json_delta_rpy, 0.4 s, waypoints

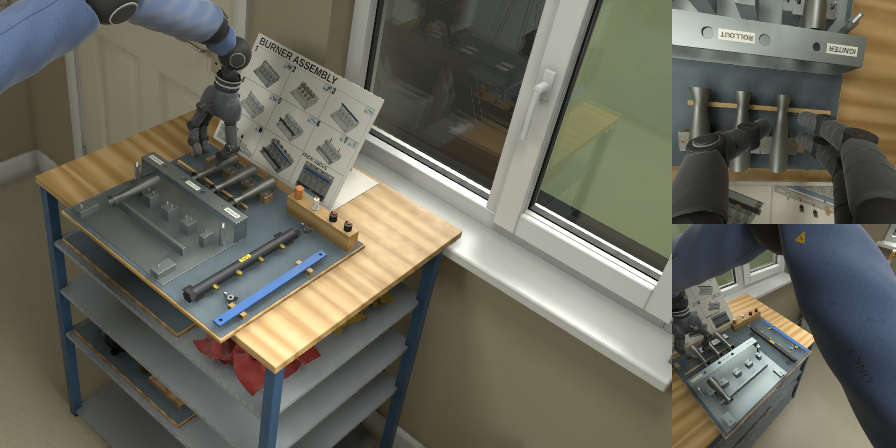R 604 -876 987, -8 18 -98, 72 69 7, 34, tips 0 -29 176, 15 27 178, -15 28 179. Base. Camera -1074 -881 2131, 77 -15 -62, -10 -99 12

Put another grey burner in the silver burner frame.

{"arm": {"position": {"x": -1.4, "y": -1.1, "z": -21.1}, "rotation": {"roll": -0.1, "pitch": -0.1, "yaw": 0.0}, "grip": 0.23, "thumb": {"thumb_x": 0.0, "thumb_y": -0.3, "thumb_z": -0.4}, "index": {"index_x": 0.0, "index_y": 0.5, "index_z": -0.1}, "middle": {"middle_x": 0.0, "middle_y": 0.0, "middle_z": -0.1}}}
